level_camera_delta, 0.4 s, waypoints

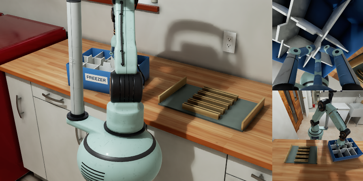R -97 749 1774, -2 100 3, 91 3 -42, 10, tips 0 -16 147, 9 8 146, -10 8 146. Base. Camera 882, -1 46 89, 100 2 0

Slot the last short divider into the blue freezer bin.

R494426492500500500552t500477500i526512500m476513500 B500500500
